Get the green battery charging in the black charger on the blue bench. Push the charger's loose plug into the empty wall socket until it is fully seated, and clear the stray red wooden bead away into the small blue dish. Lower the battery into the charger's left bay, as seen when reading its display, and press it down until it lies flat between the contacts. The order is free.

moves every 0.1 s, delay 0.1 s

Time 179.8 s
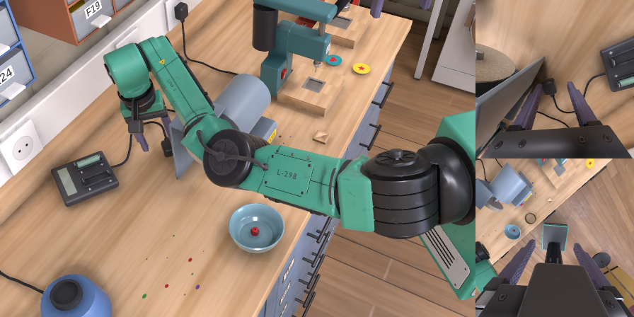C548 R567617436500600500596500529080e635577410 L458703440514598512403516484052e501648379

L506498504
hold
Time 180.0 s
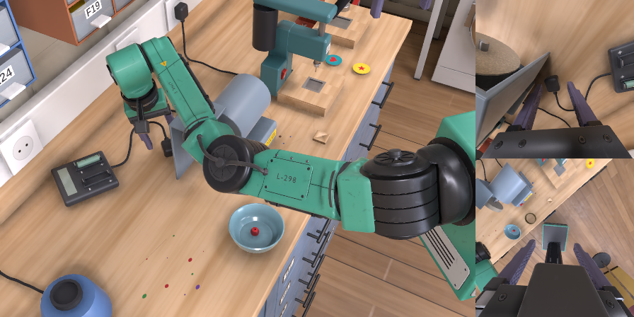C548 R567617435500600500596500529080e635577410 L460703442515598515404518481052e501650378

hold
L502499499
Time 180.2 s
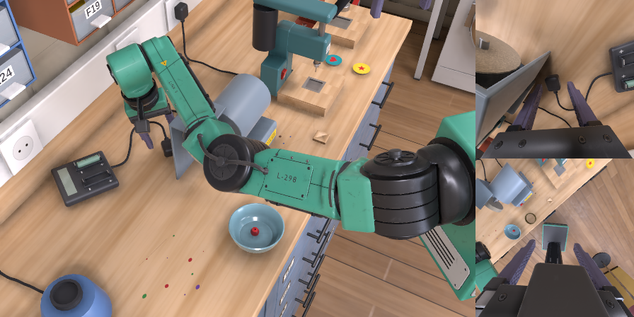C548 R567617436500600500596500529080e635577410 L460703442516598515404518481052e501650378

hold
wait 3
L503499498
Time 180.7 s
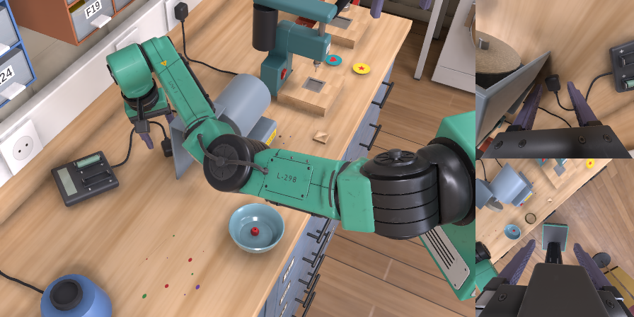C548 R567617436500600500596500529080e635577410 L460703442516598515404518481052e501650378

hold
hold
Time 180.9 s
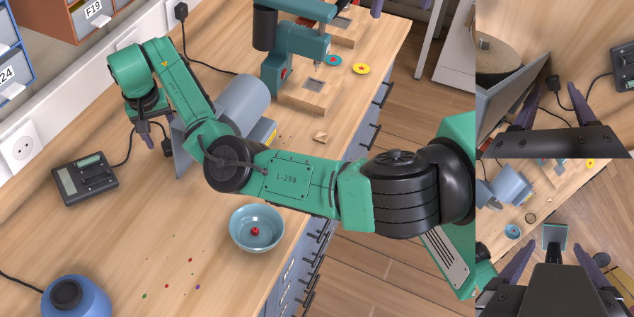C548 R567617436500600500596500529080e635577410 L460703442515598515403518481052e501650378

hold
L503505501
